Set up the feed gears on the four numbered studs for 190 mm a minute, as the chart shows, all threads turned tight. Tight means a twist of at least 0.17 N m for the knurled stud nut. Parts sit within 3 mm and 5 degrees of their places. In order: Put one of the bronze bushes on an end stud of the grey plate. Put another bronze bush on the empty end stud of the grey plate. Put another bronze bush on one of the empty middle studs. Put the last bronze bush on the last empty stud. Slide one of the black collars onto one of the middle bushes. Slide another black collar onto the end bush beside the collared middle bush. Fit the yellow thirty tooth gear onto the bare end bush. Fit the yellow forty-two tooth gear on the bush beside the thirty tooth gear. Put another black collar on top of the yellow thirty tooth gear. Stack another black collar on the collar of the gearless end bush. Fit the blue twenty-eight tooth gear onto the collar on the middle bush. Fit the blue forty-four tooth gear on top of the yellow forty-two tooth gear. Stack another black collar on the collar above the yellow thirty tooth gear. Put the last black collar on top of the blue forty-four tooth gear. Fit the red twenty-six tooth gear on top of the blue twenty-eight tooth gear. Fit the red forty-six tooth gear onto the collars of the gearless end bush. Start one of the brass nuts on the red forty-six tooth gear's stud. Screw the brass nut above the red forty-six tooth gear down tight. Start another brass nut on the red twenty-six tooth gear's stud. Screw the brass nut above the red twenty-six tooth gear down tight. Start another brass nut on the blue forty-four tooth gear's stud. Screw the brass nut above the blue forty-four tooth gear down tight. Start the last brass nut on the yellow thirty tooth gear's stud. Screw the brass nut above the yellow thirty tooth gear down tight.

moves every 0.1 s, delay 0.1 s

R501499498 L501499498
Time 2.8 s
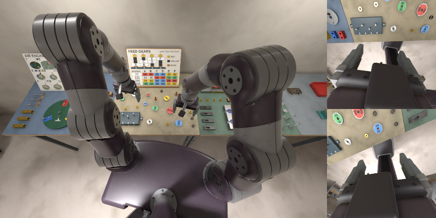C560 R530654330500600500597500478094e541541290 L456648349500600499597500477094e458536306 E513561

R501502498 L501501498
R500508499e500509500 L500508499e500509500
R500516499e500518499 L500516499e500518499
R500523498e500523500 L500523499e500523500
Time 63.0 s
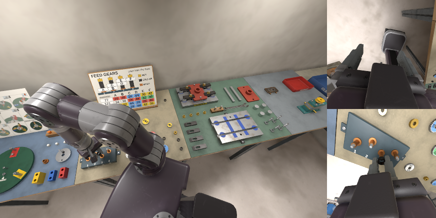C554 R410685305501600500564500577020e434562298 L380649196501600500531500595094e423537195 E428554

R500508500
R501504500
R502502500
hold
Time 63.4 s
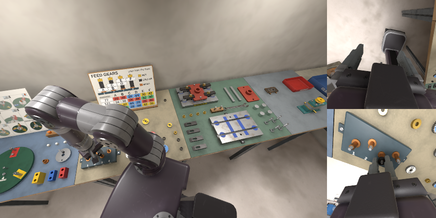C554 R409688305500600500564500577020e432565298 L380649196501600500531500595094e423537195 E428554

hold
R502499499
R503496499
hold
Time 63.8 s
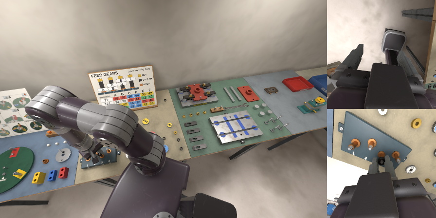C554 R409688304500600500564500577020e432565298 L380649196501600500531500595094e423537195 E428554

R502499500
R501503500
R500504500
R501503500
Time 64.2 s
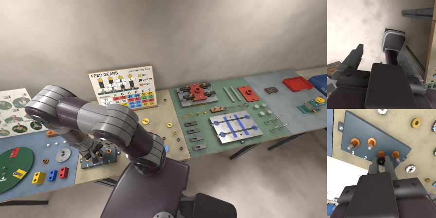C554 R410688305500600500564500577020e432565298 L380649196501600500531500595094e423537195 E428554

hold
hold
R500499500
R500497500
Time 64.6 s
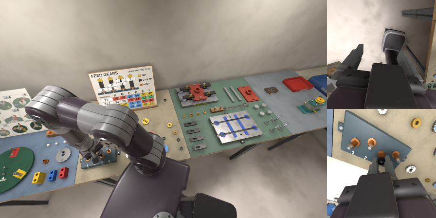C554 R410688305500600500564500577020e432565298 L379649196501600500531500595094e423537195 E428554

hold
R502499500
R502502500
R501504500
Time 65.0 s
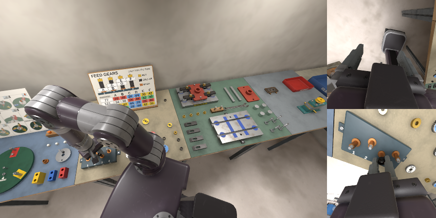C554 R410687304500600500564500577020e432565298 L380649196501600500531500595094e424537195 E428554

hold
hold
hold
hold
R501510500
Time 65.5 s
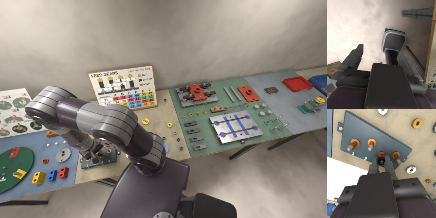C554 R410688304500600500564500577020e432566298 L380649196501600500531500595094e424537195 E428554

R501520500
R500518500
R500509500500500501500
R501503500
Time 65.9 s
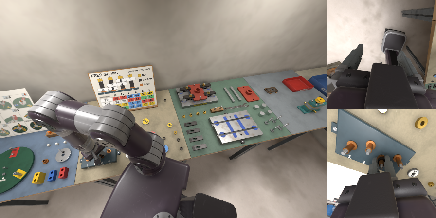C554 R410694304501600500564499577020e428571299 L380649196501600500531500595094e423537195 E428554

hold
hold
hold
R501499500500500500510
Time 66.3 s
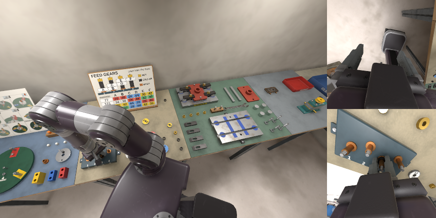C554 R409695304500600500564500577020e428571299 L380649196501600500531500595094e423537195 E428554

R501499500500500500509
hold
hold
R501496500
R501476500
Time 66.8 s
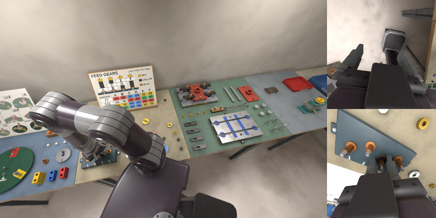C554 R409695304500600500564500577029e428571299 L380649196501600500531500595094e423537195 E428554

R503457502
R515457514500498500500
R530469527500497500500
R538482536500497500500
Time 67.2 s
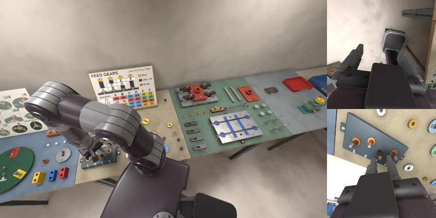C554 R412682307500600500563500578029e436560299 L380649196501600500531499595094e424537195 E428554

R542491540500497499500
R543497542500496499500
R543498542501496499503
R543500542501497499500
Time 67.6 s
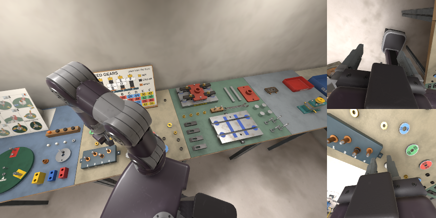C554 R428677322499600499559501581029e448555309 L379649196501600500531499595094e423537195 E428554

R542500542501497499500
R542502543501496499500
R541502544501496500500
R541503544501496500500
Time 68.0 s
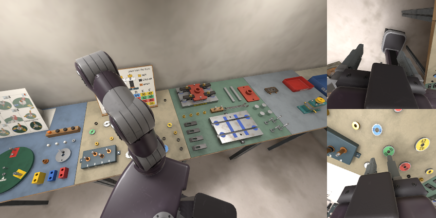C554 R443678337500600499556501583032e459555321 L379649196501600500531499595094e423537195 E428554

R540504544501497499500
R539504545501497499500
R539505545501496499503
R539505545501496499500
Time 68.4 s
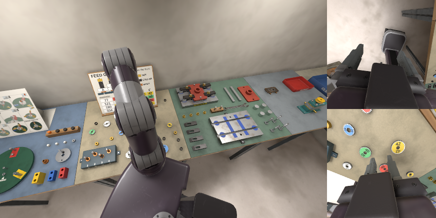C554 R461679357499600499551502586032e470558332 L379649196501600500531499595094e423537195 E428554

R538506545501496499500
R537506546501497499500
R537507546502497499500
R536507546502496499500
